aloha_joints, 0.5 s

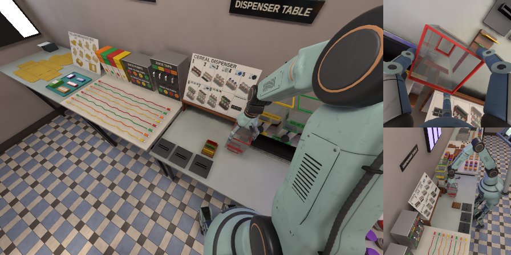R joints 11 18 116 2 39 -69, 403 -84 146, -2 0 -100, 56 83 -1, 123, tips 0 -69 148, 61 34 147, -60 34 147. Torso joints 280. Base. Camera 45 205 720, 58 -4 -81, -7 -100 0
[0.199, 0.322, 2.023, 0.036, 0.688, -1.203, 0.86, 0.000, -0.069, 0.148, 0.061, 0.034, 0.147, -0.060, 0.034, 0.147, 0.280, 0.000, 0.000, 0.000]

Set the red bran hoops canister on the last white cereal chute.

[0.270, 0.293, 2.019, 0.041, 0.756, -1.248, 0.76, 0.000, -0.059, 0.149, 0.045, 0.027, 0.149, -0.044, 0.025, 0.148, 0.280, 0.000, 0.000, 0.000]
